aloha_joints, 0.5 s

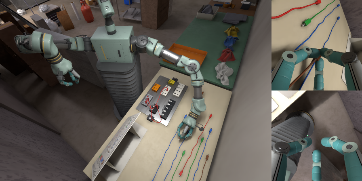R joints 123 29 -89 96 -106 130 -66, 436 -122 467, -1 0 -100, -1 -100 0, 23, tips 0 -20 147, 17 10 146, -17 9 146. L joints 66 70 -119 62 -134 -44 60, 535 531 47, 76 -41 -50, 44 -23 87, 9, tips 0 15 146, 8 3 141, -14 -2 144. Torso joints 437. Base. Camera 812 343 947, -57 -17 -80, -16 98 -10
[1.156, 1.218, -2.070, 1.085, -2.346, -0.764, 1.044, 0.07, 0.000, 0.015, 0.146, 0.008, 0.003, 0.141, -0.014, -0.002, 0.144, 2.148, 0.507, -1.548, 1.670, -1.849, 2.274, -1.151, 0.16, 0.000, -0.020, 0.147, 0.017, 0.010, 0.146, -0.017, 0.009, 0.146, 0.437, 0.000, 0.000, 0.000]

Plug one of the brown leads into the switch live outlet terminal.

[1.464, 1.353, -2.193, 1.287, -2.627, -0.632, 1.228, 0.00, 0.000, 0.015, 0.146, -0.009, 0.003, 0.131, 0.004, 0.002, 0.134, 2.149, 0.508, -1.548, 1.671, -1.849, 2.274, -1.151, 0.16, 0.000, -0.020, 0.147, 0.017, 0.010, 0.147, -0.017, 0.010, 0.147, 0.437, 0.000, 0.000, 0.000]
